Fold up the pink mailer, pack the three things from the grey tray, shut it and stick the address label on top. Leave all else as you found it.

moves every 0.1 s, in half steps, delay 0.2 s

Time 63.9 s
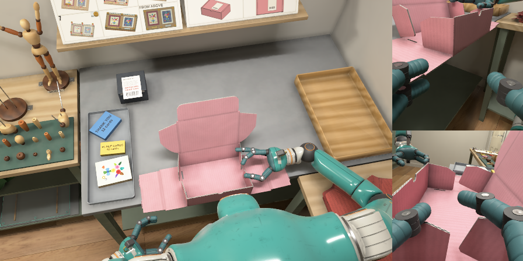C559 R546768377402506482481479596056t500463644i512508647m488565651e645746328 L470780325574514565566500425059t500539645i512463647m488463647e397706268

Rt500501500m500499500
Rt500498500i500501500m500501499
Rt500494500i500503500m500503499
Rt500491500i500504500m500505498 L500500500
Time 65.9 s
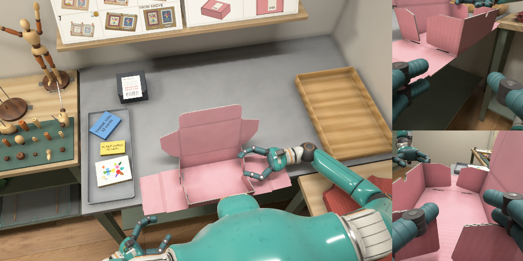C559 R546768377402506481480482596056t500467645i512538647m488543647e644746328 L470779325574514565566500425059t500539645i512463647m488463647e397706268

R507518497497500495500t500482497m500500499
Rt500493498m500503500
Rt500499500m500503502
Rt500503501m500504502
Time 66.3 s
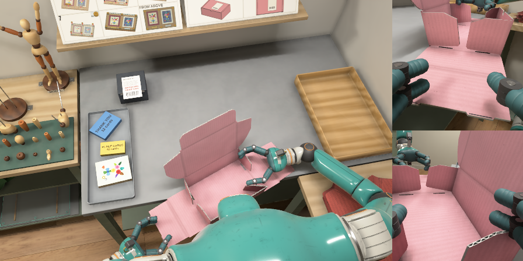C559 R546768376402506481480483596087t500438644i512545647m488540643e645745329 L471780324574514565566500425059t500539645i512463647m488463647e397706268

R504514501t500506501m500503502
Rt500508501m500503502
Rt500508501
Rt500508501
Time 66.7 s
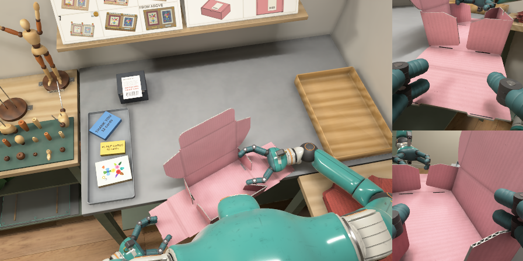C559 R546769376402507481480482596085t500443645i512545647m488545645e645745329 L471780324574514565566500425059t500539645i512463647m488463647e397706268

R500514500494500499500t500507500m500500501
Rt500505500
Rt500504500m500499501
R502512502
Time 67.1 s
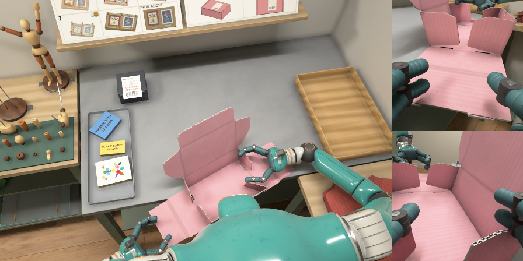C559 R546769376402507481480481596076t500452645i512545647m488547647e645745329 L470780325574514565566500425059t500539645i512463647m488463647e397706268

Rm500498500
Rt500499500
Rm500498500
Rm500498500
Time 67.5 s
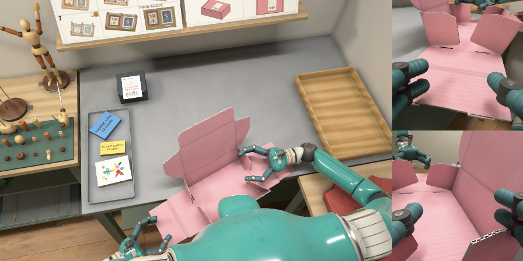C559 R546769376402507481480481596073t500455645i512545647m488546647e645745329 L470780325574514565566500425059t500539645i512463647m488463647e397706268

hold
L506500499498498500500
L519498493495492503500
Rm500498500 L539496486493482507500e501504480
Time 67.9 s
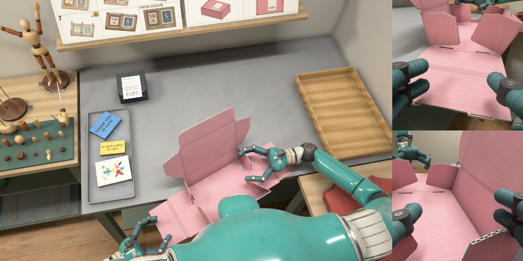C559 R546769376402507481480481596074t500454645i512545647m488545647e645745329 L471780325574514565566500425059t500539645i512463647m488463647e397706268

L560492478488470512500e506518463
L574490468484464513500e517540432
L576492456484468513500e528556417
L571498449488476510500
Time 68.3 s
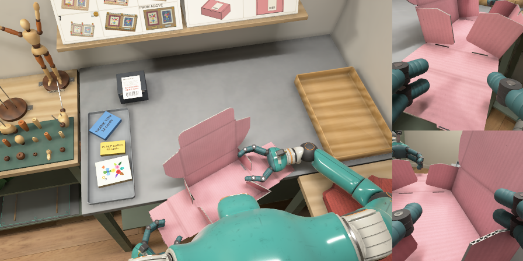C559 R546769377402507481480481596073t500454645i512545647m488545647e645745329 L480779321561523576578499437059t500539645i512463647m488463647e397708263

L562506441495488505500
Rt500499500 L550516445499496504500
L535528461
L524534478
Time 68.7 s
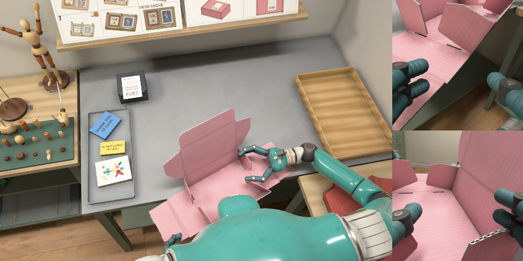C559 R546769376402507481480481596073t500454645i512545647m488545647e645745329 L495779309548532582586500450059t500539645i512463647m488463647e405720247

Rm500500501 L514530490
L504520501
L496510510
L489502518
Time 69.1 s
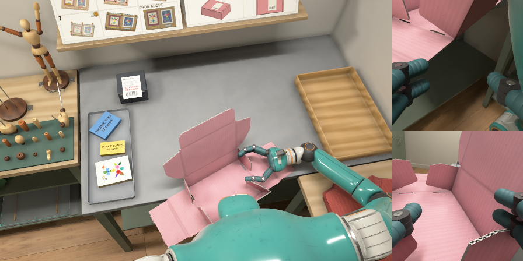C559 R546769376402507481480481596074t500454645i512545647m488545647e645745329 L500786305547532582586500450059t500539645i512463647m488463647e410727243

L480500525500504500500
Rm500500499 L473500528500508500500
L467502529498510500500
L465502527498512500500
